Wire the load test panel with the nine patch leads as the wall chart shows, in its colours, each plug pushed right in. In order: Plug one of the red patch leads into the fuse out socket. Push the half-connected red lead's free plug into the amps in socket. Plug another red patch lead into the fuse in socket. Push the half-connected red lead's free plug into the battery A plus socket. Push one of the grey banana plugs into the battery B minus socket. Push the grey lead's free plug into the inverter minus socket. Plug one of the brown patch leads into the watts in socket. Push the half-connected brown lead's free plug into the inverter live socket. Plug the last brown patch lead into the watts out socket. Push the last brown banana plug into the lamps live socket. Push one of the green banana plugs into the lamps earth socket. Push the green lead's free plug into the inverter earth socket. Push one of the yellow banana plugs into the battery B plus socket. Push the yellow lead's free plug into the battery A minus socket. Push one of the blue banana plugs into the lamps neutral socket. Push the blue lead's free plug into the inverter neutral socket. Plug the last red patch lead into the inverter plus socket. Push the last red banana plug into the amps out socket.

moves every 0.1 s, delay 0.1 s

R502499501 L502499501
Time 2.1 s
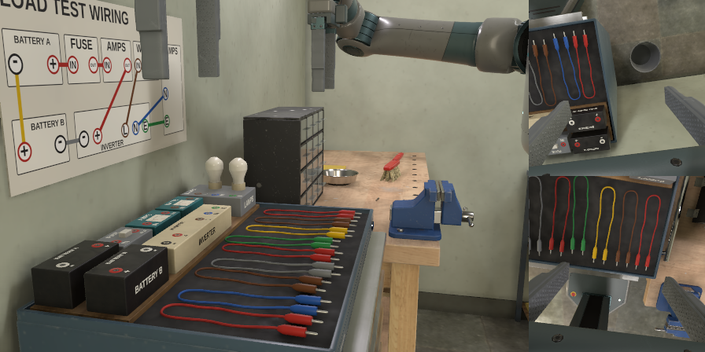C511 R532509527500600500526500597128e564476598 L480500392500600500474500403128e556432352

B498495500
B495482500
B490467500
B488457500
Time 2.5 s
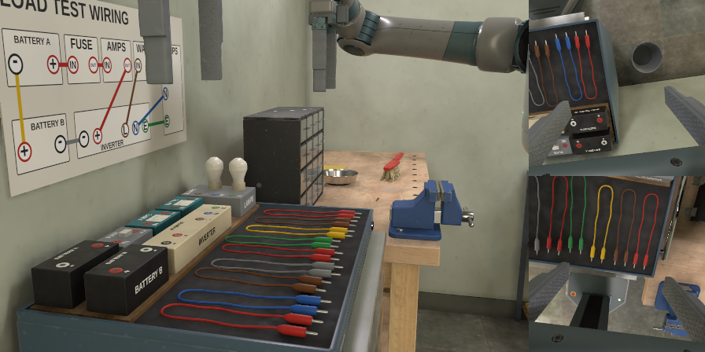C511 R534509529501600501526499597128e565476601 L482502395501600501474501403128e558432354

B487457500
B490467500
B495483500
R495500489
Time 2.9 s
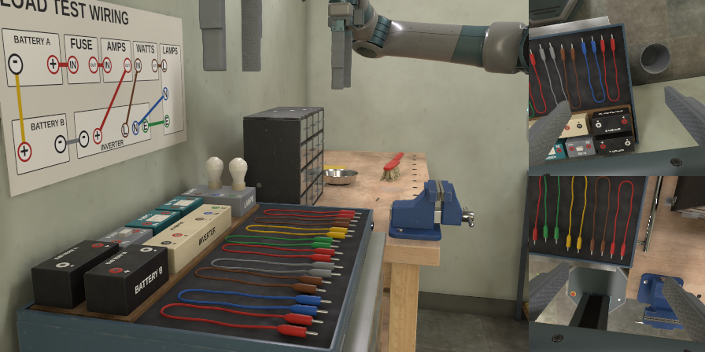C511 R545509548500600499526501597128e575476616 L493499414499600499474499404128e567432369

hold
hold
hold
hold
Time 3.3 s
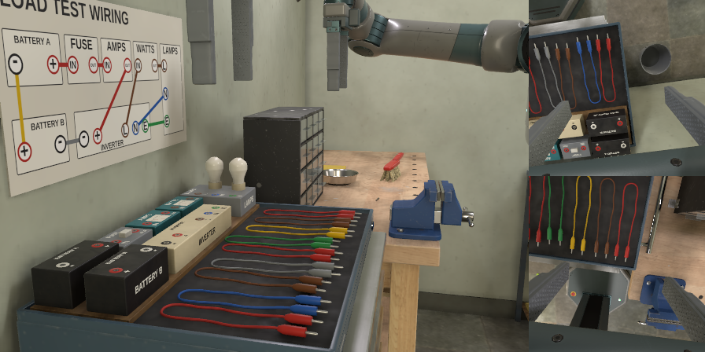C511 R542510543501600501526499597128e574476615 L490502408501600501474501403128e567432369

hold
hold
hold
hold
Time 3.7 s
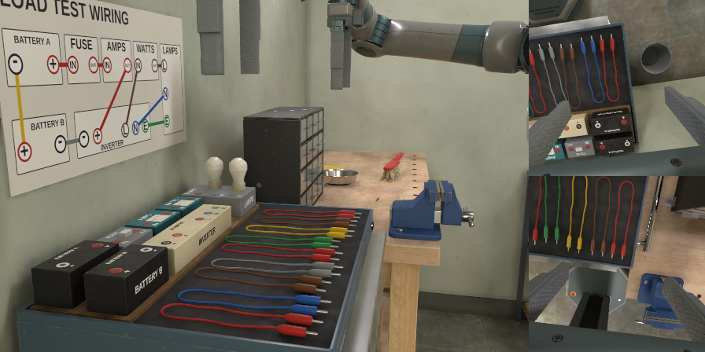C511 R544509546500600500526500597128e575476616 L492500411500600500474500403128e567432370

hold
hold
hold
R503500502 L503499502
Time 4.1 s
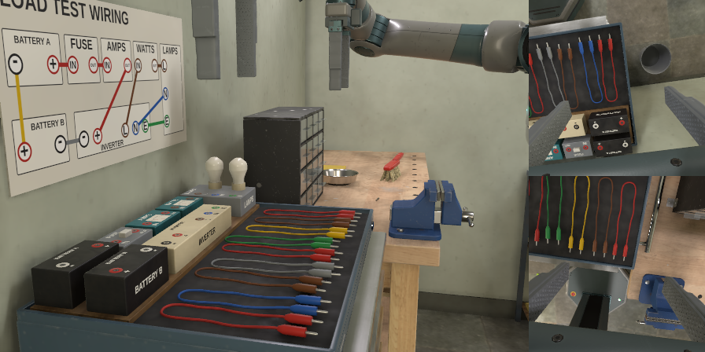C511 R543509545500600500526500597128e574476616 L491501410500600500474500403128e567432370

R501505501e499507499 L501504501e496506503
R501512500e499514499 L501512500e496513503
R501520500e499522499 L501520500e497521503
R501526500e500528500 L501526501e497526502
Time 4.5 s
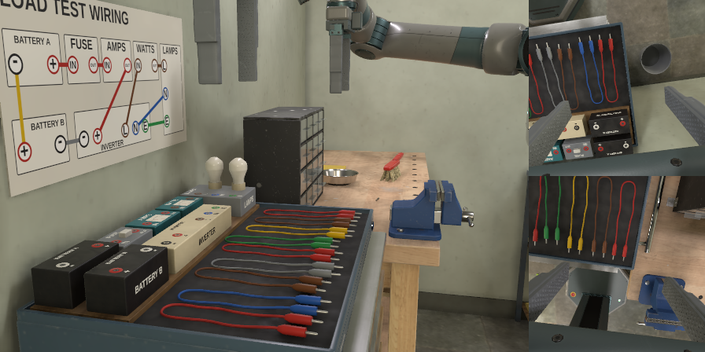C511 R543512545500600500526500597128e575477616 L491503410500600500474500403128e567434370

R502531501e500531500 L502530501e496528502
R502530501e500530500 L502529501e496528502
R502529501e500529500 L502528501e497528502
R501526501e499528499 L502526501e497528503
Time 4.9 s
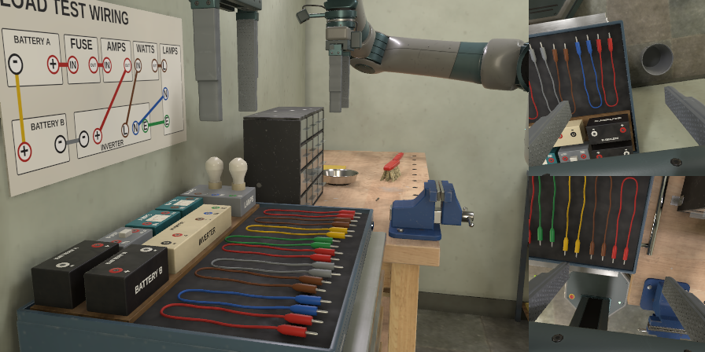C511 R543522545500600500526500597128e575487616 L491513410500600500474500403128e567443369

R501527501e499530499 L502527501e497529502
R501525501e499528499 L502525500e497527503
R502526501e499528500 L502526501e497527503
R502525501e500527499 L502525501e497527503
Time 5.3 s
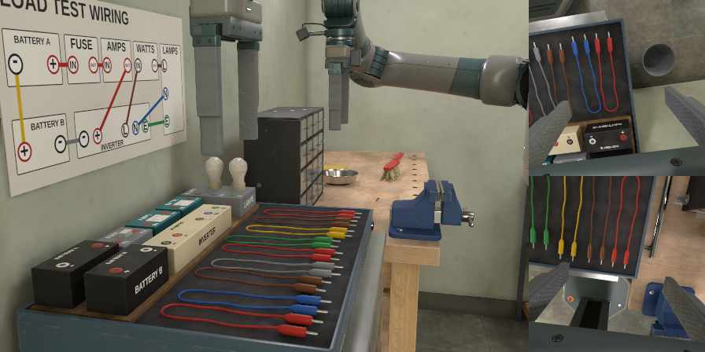C511 R543532545500600500526500597128e575497616 L491523410500600500474500403128e567452369

R502527501e500529500 L502526501e497528503
R501527501e499529499 L501526501e497528503
R501527501e499529499 L501526500e497528503
R501524500e499527499 L501524501e497527503
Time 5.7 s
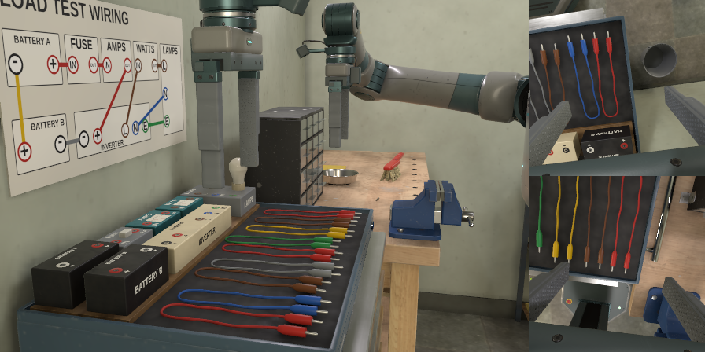C511 R543541545500600500526500597128e575506616 L491532410500600500474500403128e567461369

R502519500e499523498 L502518501e498525503
R502511500 L502510501
hold
hold
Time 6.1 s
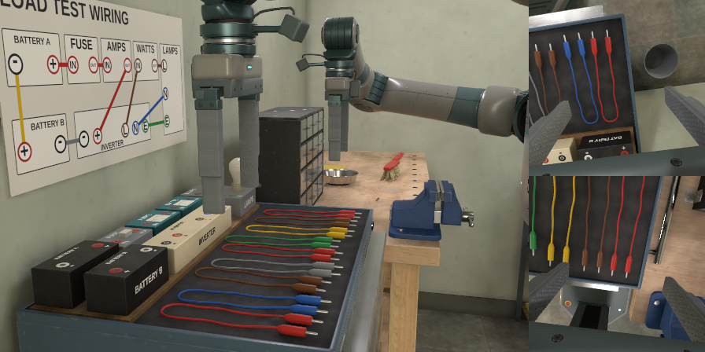C511 R543547545500600500526500597128e575514616 L491539410500600500474500403128e567470370

hold
hold
hold
R502499502
R504496504500498501500e503497503
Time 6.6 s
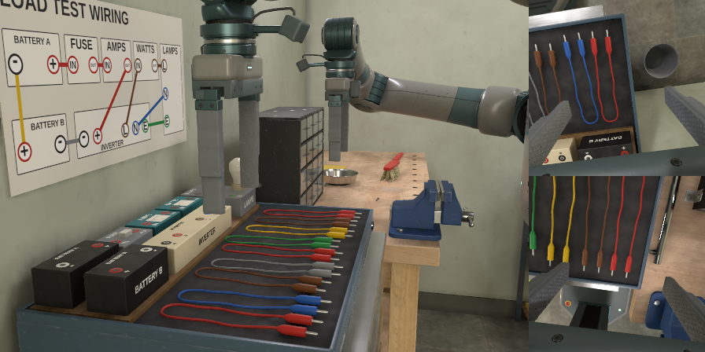C511 R543548545500600500526500597128e575514616 L491539410500600500474500403128e567470370

R507491507501496503500e508489508
R512483513501493505500e518474516
R517474519501489508500e529461523
R523464527501485510500e545450533
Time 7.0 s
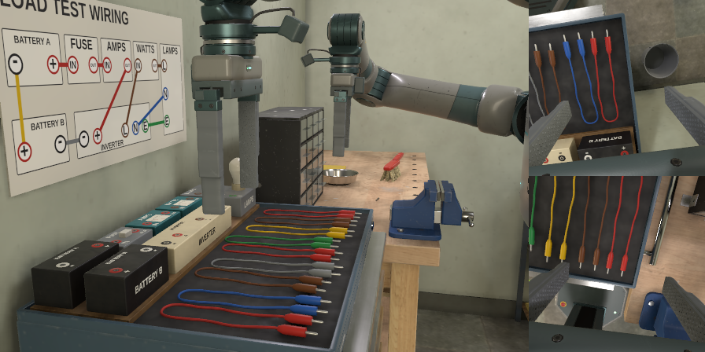C511 R545544547497600501521500598128e577510618 L491539410500600500474500403128e567470370

R528457532501481513500e558445537
R532451535501479514500e569448540
R534449536500477515500e569466539
R534448536498477515500e566486538
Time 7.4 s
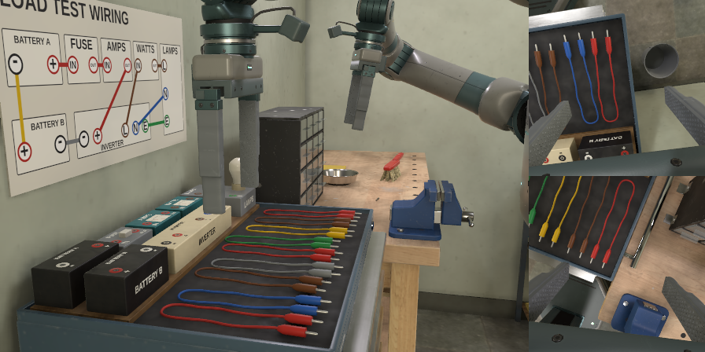C511 R554530558481598500499500600128e595492631 L492539410500600500474500403128e567470370

R534448536497477515500e561502536
R533447535496477515500e559508533
R535447535496477515500e557512529
R535447534495477514500e554516526
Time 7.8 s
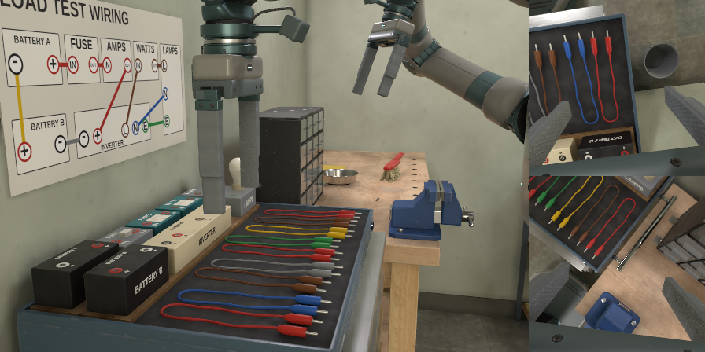C511 R565512570465593489471501596128e618489644 L491539410500600500474500403128e567470370

R536447534494478514500e552518522
R535448532493478513500e547518518
R534450531493479512500e539517514
R531455527493481511500e526516510
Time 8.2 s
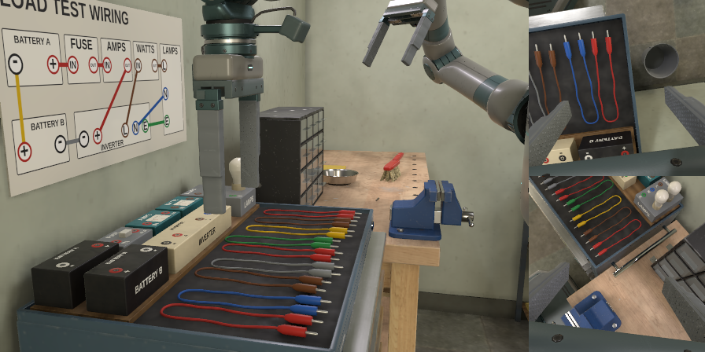C511 R577494582455585471446501584128e637495652 L492539411500600500474500403128e567471370

R526462522494484509500e517513507
R519473515495488506500e510508504
R513482510497492503500
R508490505 L501500499
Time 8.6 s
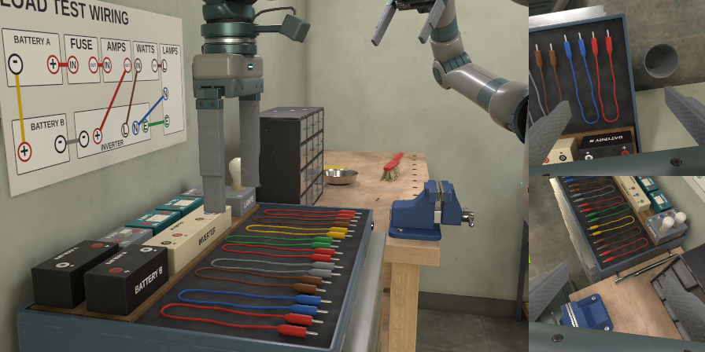C511 R585482589454577457432500573128e645499655 L492538411500600500474500403128e567470370

hold
R502498499500500501500
hold
hold
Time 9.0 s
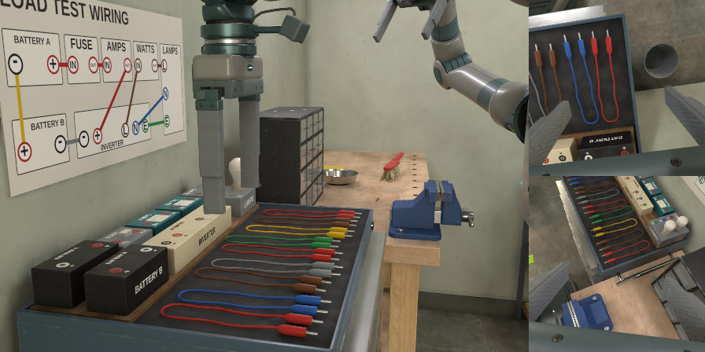C511 R586480590454577455430500572128e646500655 L492539411500600500474500403128e567470370

R501500500500500500500
hold
L501499499
L500498497500499501500
L500497495500499502500
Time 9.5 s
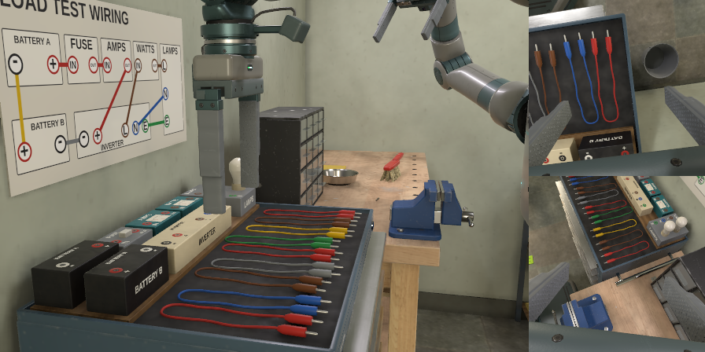C511 R586480590454576455430500572128e646500655 L492539411500600500474500403128e567470370

L500496494501498503500
R502499499 L500496493501498504500
L500495491501498504500
L499495490501497505500e509499494
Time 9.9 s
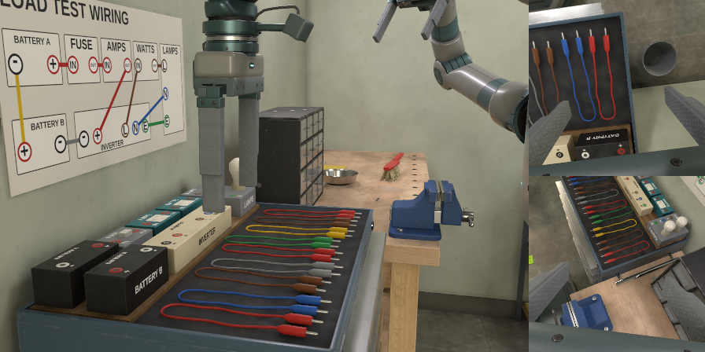C511 R586480590454576455430500572128e646500655 L491538409497600501476500403128e568471368

L499494489501497505500e510499493
L499493488502496506500e512500491
L499493486502496507500e513502488
L498493485502496507500e514503487
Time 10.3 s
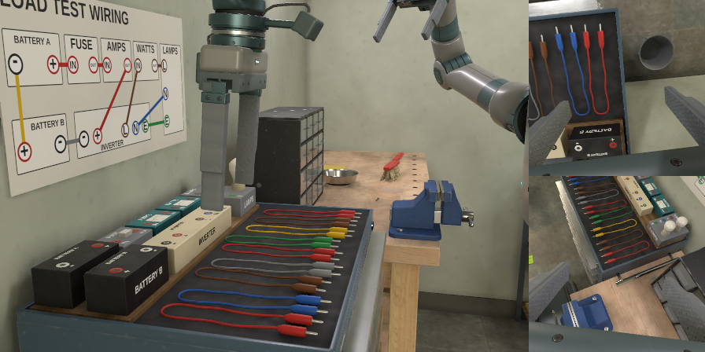C511 R586480590454577455430500572128e646500655 L490536405491600502479500402128e572471365

L498492485502496508500e515504486
L498492485503495508500e516504486
L498492485503495509500e517506484
L498492485504495510500e518507484
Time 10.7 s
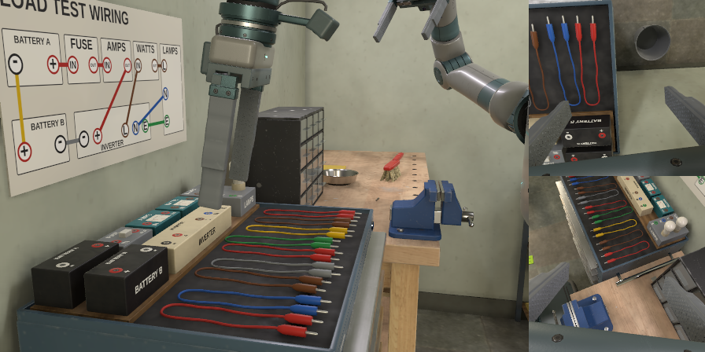C511 R586480590454577455430500572128e646500655 L489534400482598504484501401128e578472360

L498492485504495510500e519509483
L497491486505495511500e519511483
L497491487505495511500e519513482
L497491488506496512500e519515482
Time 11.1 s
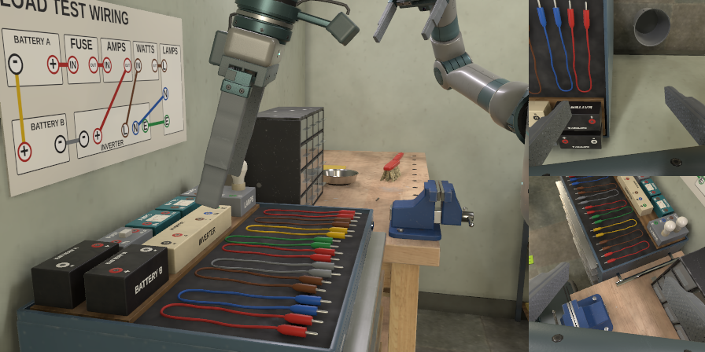C511 R586480590454576455430500572128e646500655 L488531395470595507490504401128e585475354

L497492489506496512500e519517482
L496491492507496512500e518519482
L496491494507496512500e518521482
L496490497508497513500e516523483
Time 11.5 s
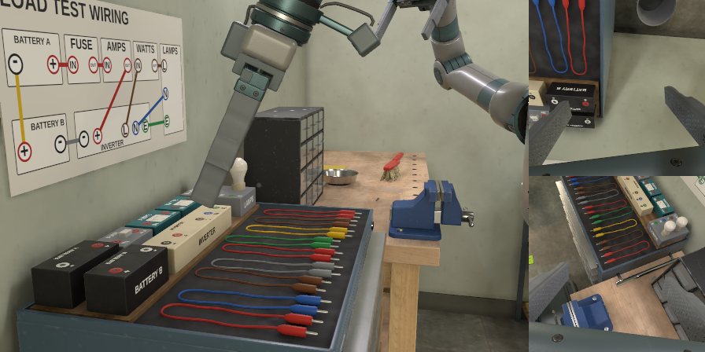C511 R586480590454577455430500572128e646500655 L487529392457589512494511401128e592481347

L496490500509497513500e514525484
L495489504510498514500e513526485
L494488507510498514500e511528486
L493487511510500515500e508531487
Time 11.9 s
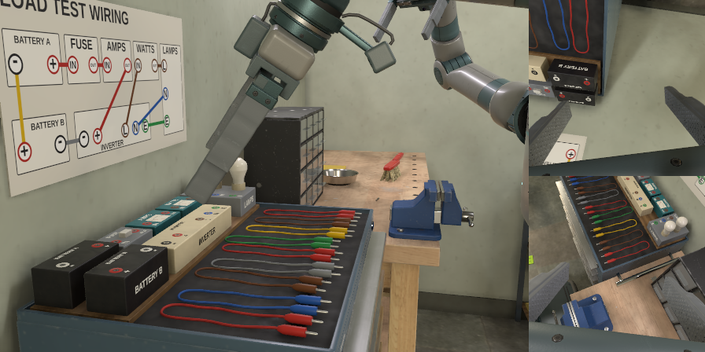C511 R586480590454577455430500572128e646500655 L485525391443580519495520402128e598490341

L492485515509502517500e506533488
L489483521507504521500e504535489
L484483529503509526500e501534491
L480486534495513531500e498529494
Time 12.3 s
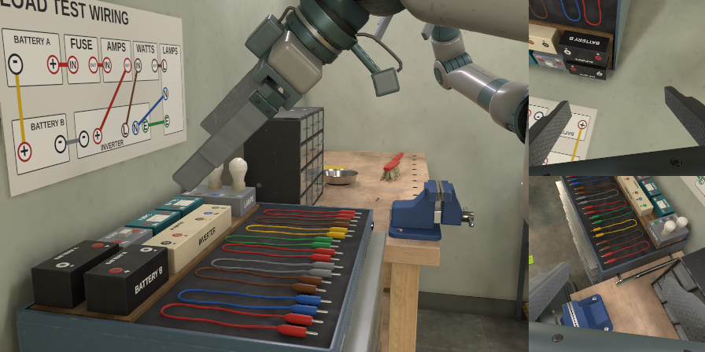C511 R586480590454577455430500572128e646500655 L482521396429565528489529405128e600501337

L480489535487516534500e496522497
L484491534482518535500e496519498
L489490533481518535500e497517498
L494487532482518534500e495518499
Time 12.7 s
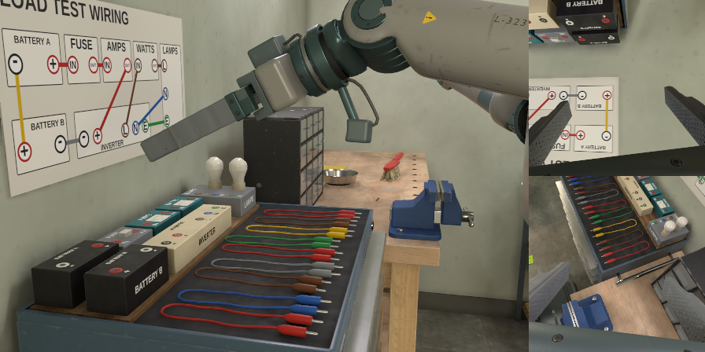C511 R586480590454577455430500572128e645500655 L474517407415539535465509407128e600509335

L499481533486517534500e494521499
L503473535491516533500
L507467537497516532500
L511463539500516529500
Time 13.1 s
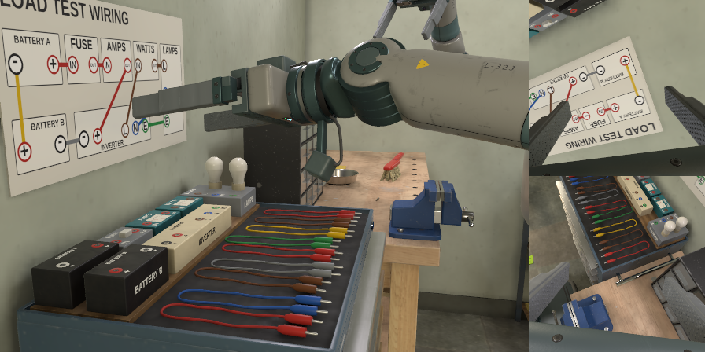C511 R586480590454577455430500572128e646500655 L473512418413512548450475417128e598515335

L515463540502516527500
L519464543502517525500
L523467546501518523500
L528469549499518523500
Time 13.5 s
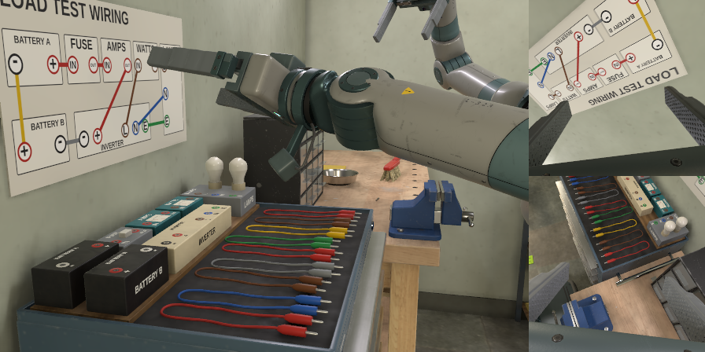C511 R586480590454577455430500572128e646500655 L477500432425485564446458427128e592527336

L533472554498519523500e469521515
L538477559496521523500e465520518
L540484559494521522500
L543489558492521521500
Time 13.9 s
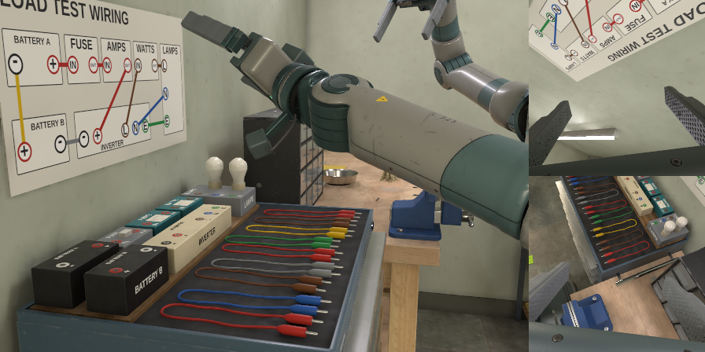C511 R586480590454577455430500572128e646500655 L486490450446469579445442440128e582534340

L546494559490521521500
L547498558488521521500
L547504556486520521500
L547510554485519520500
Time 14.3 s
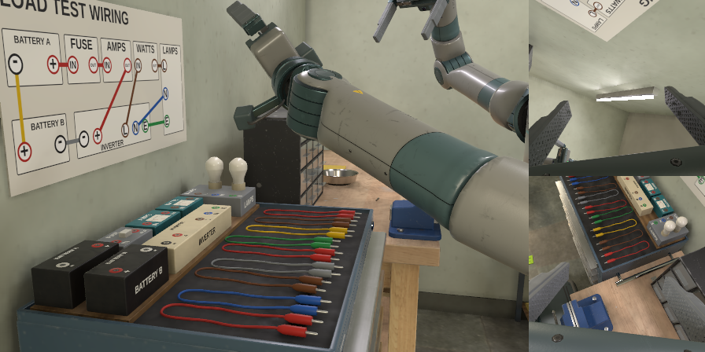C511 R586480590454577455430500572128e646500656 L501488470475469592449423461128e570536347

L546516551483518520500
L544521548482518520500
L540525543480517520500
L536528538479515519500
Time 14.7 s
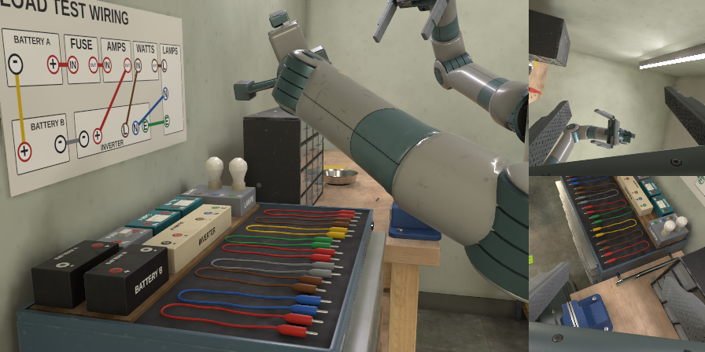C511 R586480590454577455430500572128e646500656 L516492488502485599464408487128e559532355

L531531533478513519500
L526533528477511519500
L520535523476510519500
L514535518476509519500
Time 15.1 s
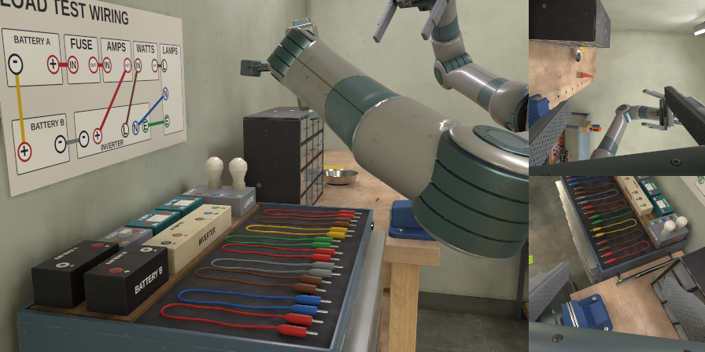C511 R586480590454577455430500572128e646500656 L527503501519512597486402515128e550524364

L508534514476507519500
L503533509476505519500e486465525
L498530505476503519500e490461523
L493527500477502519500e493462521
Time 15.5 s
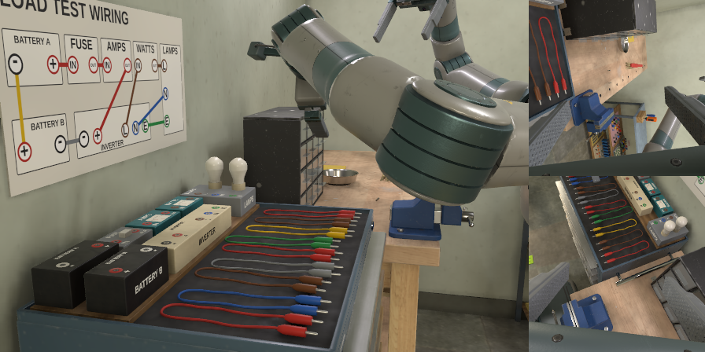C511 R586480590454577455430500572128e646500656 L530515506522544587510410542128e544514372

L488523496478501519500e494464522
L484519493478499518500e495467521
L481515491479498518500e497466521
L479511489480497517500e499466520
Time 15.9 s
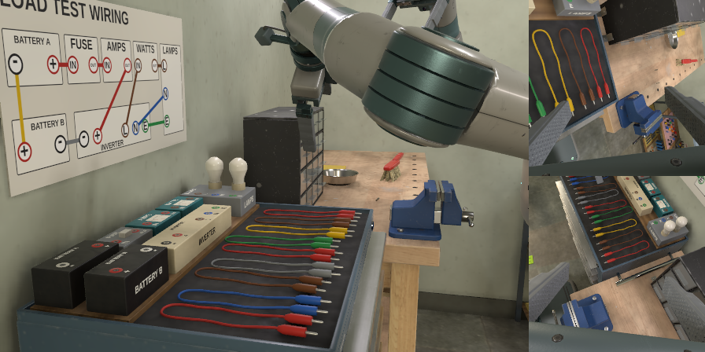C511 R586480590454576455430500572128e646500655 L526524506511569572529429564128e542501379

L478507487481497517500e501467518
L477503485482496516500e502469517
L477500484483495516500e504470515
L477496484484495515500
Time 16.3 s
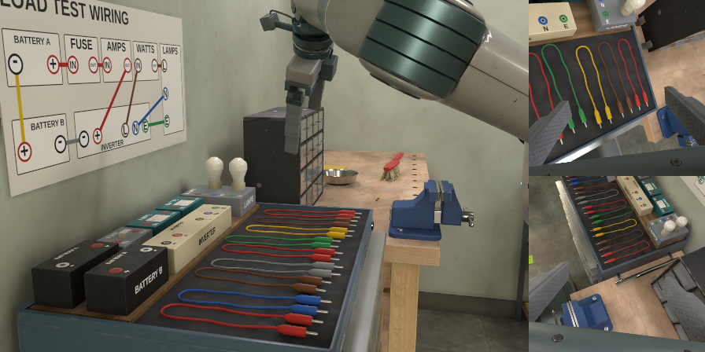C511 R586480590454576455430500572128e646500655 L519527502494584554538452579128e542490385

L478493484486495515500
L479491484487495514500
L480490484488494513500e506477512
L482489485489495512500e506478511
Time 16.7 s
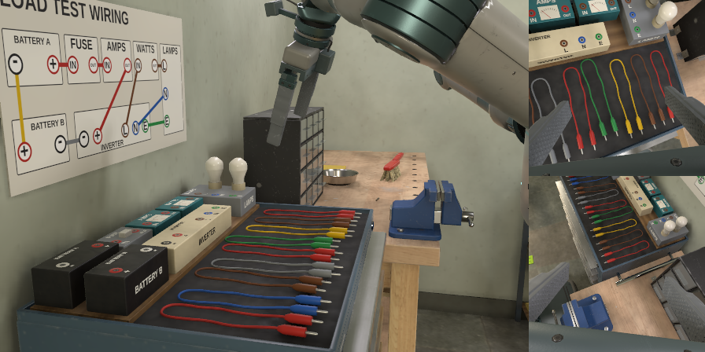C511 R586480590454576455430500572128e646500655 L511526497476589538540473588128e544482390

L484488486491495511500e506480510
L486488487492496510500e505484509
L488489488493496509500e505486508
L490489490494496508500
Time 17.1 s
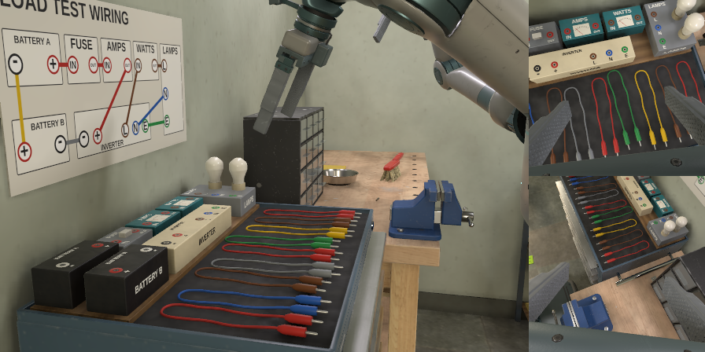C511 R586480590454576455430500572128e646500656 L505522493463589526537489592128e546475393

L492490491495497506500
L494491493496497505500
L495493494
L497496496498499502500
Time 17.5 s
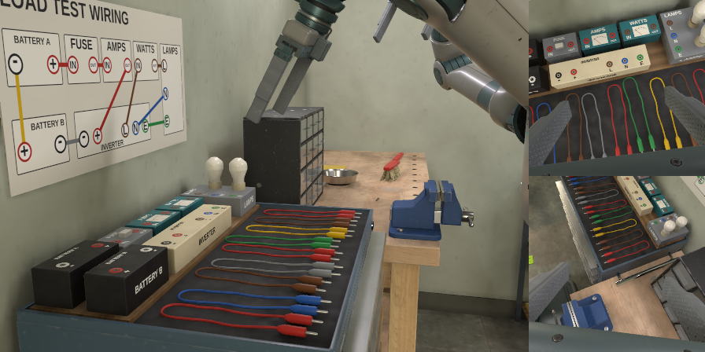C511 R586480590454576455430500572128e646500655 L501519490455587518534498594128e548471394

L499498497
L501499498500500501500
hold
hold
